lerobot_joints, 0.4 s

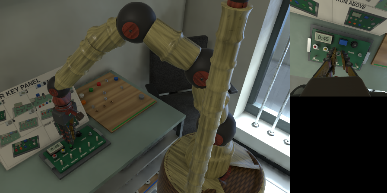R joints -27 18 33 88 0 40 11, 541 265 81, 0 -1 -100, 28 -96 1, 16. Torso joints 178. Base. Camera -213 612 946, 53 -57 -63, -72 -70 2
{"j1.pos": -27.4, "j2.pos": 18.4, "j3.pos": 32.9, "j4.pos": 88.2, "j5.pos": -0.5, "j6.pos": 40.4, "j7.pos": 11.3, "grip.pos": 12, "t1.pos": 177.7, "forward.pos": 0.0, "left.pos": 0.0, "turn_left.pos": 0.0}

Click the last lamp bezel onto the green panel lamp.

{"j1.pos": -28.4, "j2.pos": 18.9, "j3.pos": 33.2, "j4.pos": 88.0, "j5.pos": 0.5, "j6.pos": 39.8, "j7.pos": 8.1, "grip.pos": 7, "t1.pos": 177.6, "forward.pos": 0.1, "left.pos": -0.1, "turn_left.pos": 0.0}
